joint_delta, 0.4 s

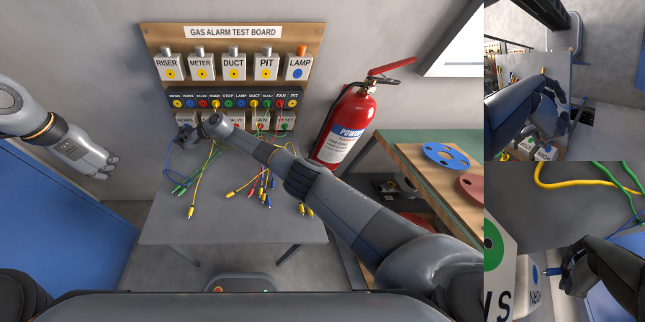R joints 64 2 -55 36 -66 42 -30, 654 266 836, 53 85 0, -51 32 -80, 0, tips 16 38 108, 24 52 109, 6 44 69, -13 41 61. L joints 76 127 -77 125 -65 68 55, 408 372 954, 62 30 -72, 44 63 64, 6, tips 17 -30 107, 25 -63 109, 6 -44 75, -13 -40 67. Torso joints 531. Base. Head 0 50. Camera 127 0 1281, 65 0 -76, 0 -100 0

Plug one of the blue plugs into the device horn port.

R514476517441523517463500t502505498i500495497m500500500r500500500 L500500500500500500500501t500500500i500500500m500500501r500500500
